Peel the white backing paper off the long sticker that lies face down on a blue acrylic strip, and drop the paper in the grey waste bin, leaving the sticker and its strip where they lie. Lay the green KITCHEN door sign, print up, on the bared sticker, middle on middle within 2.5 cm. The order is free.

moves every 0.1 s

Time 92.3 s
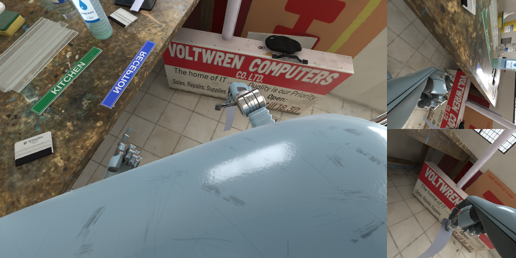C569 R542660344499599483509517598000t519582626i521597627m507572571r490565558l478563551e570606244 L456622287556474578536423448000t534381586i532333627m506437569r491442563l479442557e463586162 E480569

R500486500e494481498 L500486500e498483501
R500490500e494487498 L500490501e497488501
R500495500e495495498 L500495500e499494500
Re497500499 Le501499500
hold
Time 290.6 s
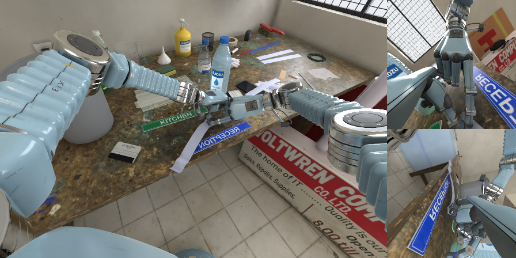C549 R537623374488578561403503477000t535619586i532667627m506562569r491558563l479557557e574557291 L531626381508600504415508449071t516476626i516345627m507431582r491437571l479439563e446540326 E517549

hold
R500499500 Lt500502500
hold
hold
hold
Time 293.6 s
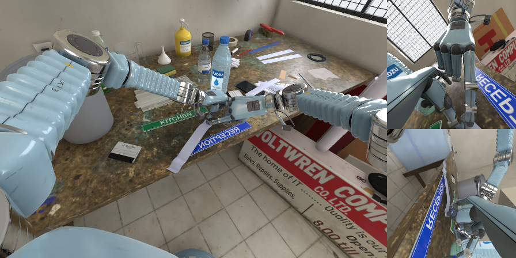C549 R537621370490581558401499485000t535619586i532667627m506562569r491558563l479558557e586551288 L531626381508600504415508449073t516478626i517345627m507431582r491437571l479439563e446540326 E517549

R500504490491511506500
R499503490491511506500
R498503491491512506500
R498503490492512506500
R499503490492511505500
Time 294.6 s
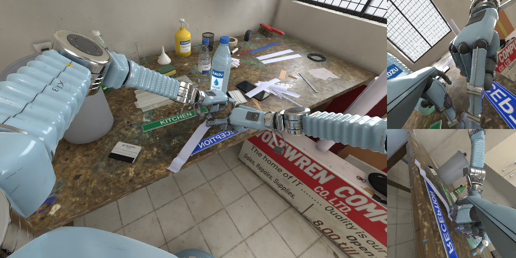C549 R535625359492594533408481533000t535619586i532667627m506562569r491558563l479558557e600549277 L531626381507600504415508449072t517476626i517345627m507431582r491437571l479439563e446540326 E517549

R494502492492512504500
R494502492493513505500 Lt500501499
R494502492493513505500
R493502492493512505500
R493501493493512505500 Lt499504499
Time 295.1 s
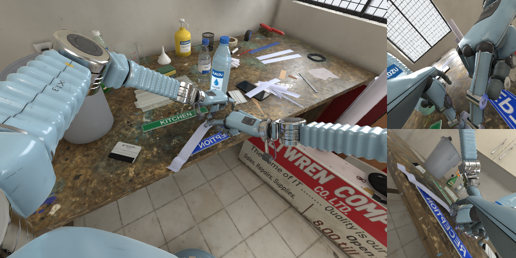C549 R531626354490597520422480559000t535619586i531667627m506562569r491558563l479558557e604550274 L531626381507600504415508449069t517474627i517345627m507431582r491437571l479439563e446540326 E517549

R492501493492512504500 Lt499505499
R493501494493510504500
R496503497497506502500 Lt499506499
R499506499 Lt499506498
R500507499
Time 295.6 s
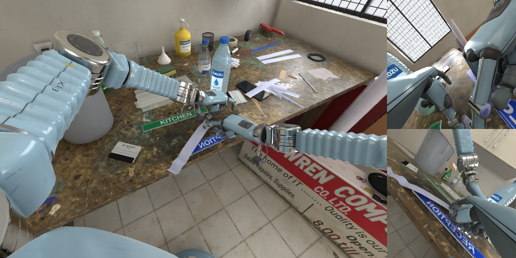C549 R529628351488598514431482570000t535619586i531667627m506562569r491558563l479558557e605552273 L531626381507600504415508449074t516478626i517345627m507431582r491437571l479439563e446540326 E517549

R500506500
R499505500
R499505501
R498503501
R497501502
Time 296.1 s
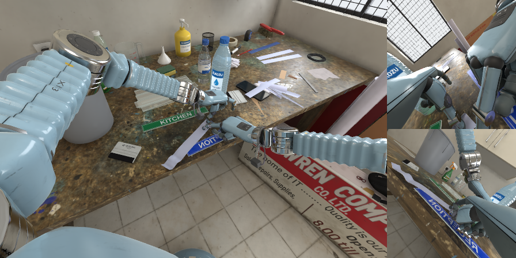C549 R528630352487598514431481570000t535619586i532667627m506562569r491558563l479558557e604555273 L531626381507600504415508449071t516476627i517345627m507431582r491437571l479439563e446540326 E517549

R496501502 Lt500505498
R495500503i500499500
R495500503 Lt500506497
R496500503 Lt500507497
R497500503 Lt500508497
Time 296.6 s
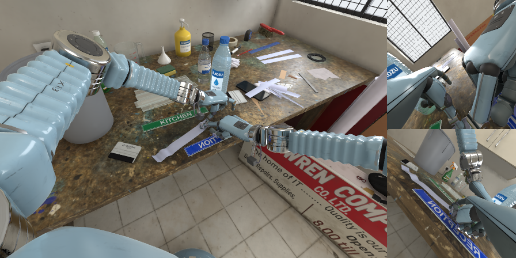C549 R526630353487598514431481570000t535619586i532667626m506562569r491558563l479558557e602555274 L531626381507600504415508449076t516481625i517345627m507431582r491437571l479439563e446540326 E517549

R497500503i500499501 Lt500507498
R496500504 Lt499505498
R496500504 Lt499504498
R497500504 Lt500502499
R498500503i500498501 Lt501495502
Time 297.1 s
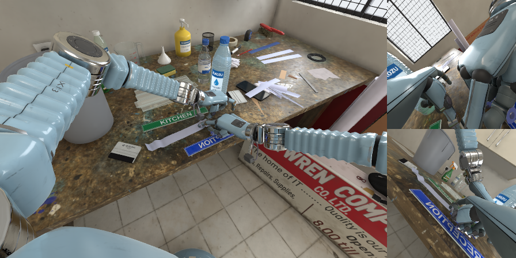C549 R524630356487598514431481570000t535619586i532667627m506562569r491558563l479558557e600555276 L531626381508600504415509449081t515486623i517345627m507431582r491437571l479439563e445541326 E517549

R498500502 Lt501493503
Lt501493503
R499501499
Lt500496501
Lt500496500
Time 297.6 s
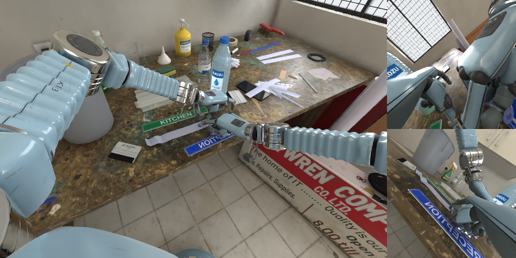C549 R524630356487598514431481570000t535619586i531666627m506562569r491558563l479558557e600555276 L531626381507600504415508449075t516479626i517345627m507431582r491437571l479439563e446540326 E517549

Lt500496500
hold
Ri502500501
Lt499501500
hold
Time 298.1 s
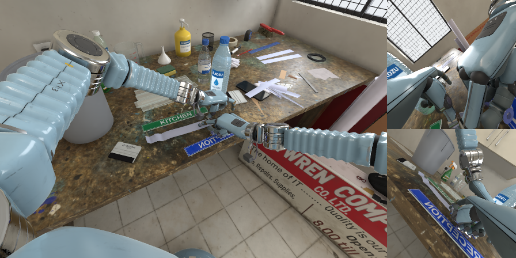C549 R524630356487598514431481570000t535619586i531667627m506562569r491558563l479558557e600555276 L531626381507600504415508449071t516475626i517345627m507431582r491437571l479439563e446540326 E517549

Ri503499501 Lt499502500
hold
Ri502498501 L500499500
Ri501498500 L498495499
L496491498
Ri500498500 L494493497
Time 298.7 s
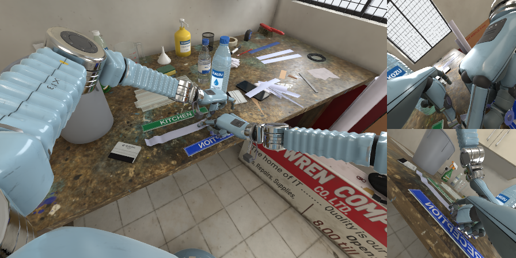C549 R524631356487598514431481570000t535619586i533667627m506562569r491558563l479558557e600555276 L530623380508600504415509449073t516477626i517345627m507431582r491437571l479439563e444539326 E517549

Ri500498501 L493498496t501500500
Ri499498501 L495503497
L498504499
L500505500
Ri499498501 L500505500
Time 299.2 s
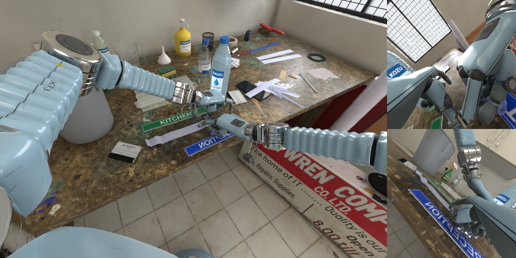C549 R524630356487598514431481570000t535619586i533666627m506562569r491558563l479558557e599555277 L528625380508600504415509449073t516477626i517345627m507431582r491437571l479439563e442540325 E517549

hold
Ri499499501
hold
Ri499499501
hold
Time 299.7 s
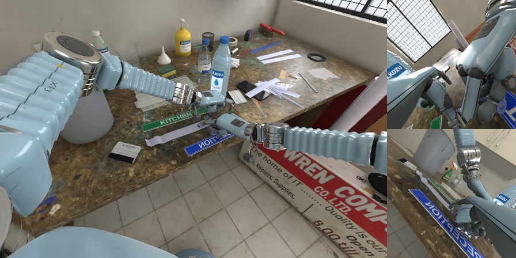C549 R524630356487598514431481570000t535619586i532667627m506562569r491558563l479558557e599555277 L528625380508600504415509449072t516477626i517345627m507431582r491437571l479439563e442541325 E517549

R501497499i498498501
R502491498 Lt499501500
R507489494i499500501
R514492489i501501500
R516495488499503500500
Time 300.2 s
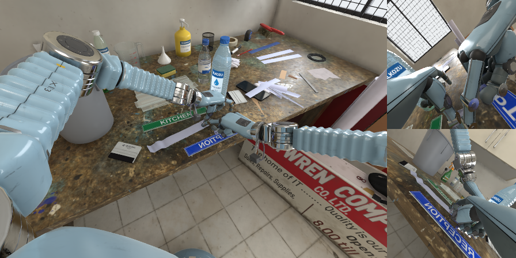C549 R528627353488598514431481570000t535619586i531666628m506562569r491558563l479558557e603552274 L528625380508600504415509449073t516478626i517345627m507431582r491437571l479439563e442541325 E517549

R514496493498508500500
R512497497498512499500i500501499 Lt500499500
R511497498498514498500
R512499503499511499500 Lt501499499
R515502512
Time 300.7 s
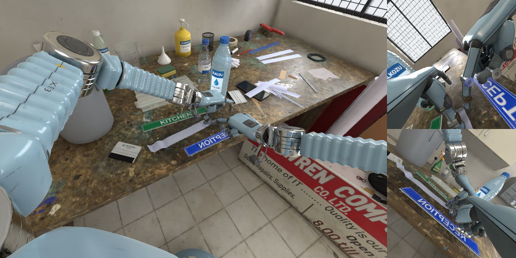C549 R536626353492599513447485583000t535619586i532667627m506562569r491558563l479558557e608553269 L528625380508600504415509449071t516475626i517345627m507431582r491437571l479439563e442541325 E517549

R513503514500501500500
R506501508 Lt500503499
hold
Lt500505499
Lt499506499
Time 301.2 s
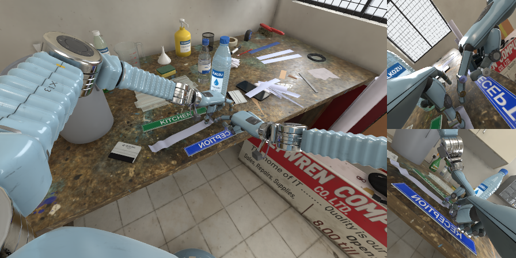C549 R538626356492599513447485583000t535619586i532667627m506562569r491558563l479558557e607552270 L528626380508600504415509449069t517474627i517345627m507431582r491437571l479439563e442541325 E517549

Lt499507499
Lt499506498
hold
hold
hold
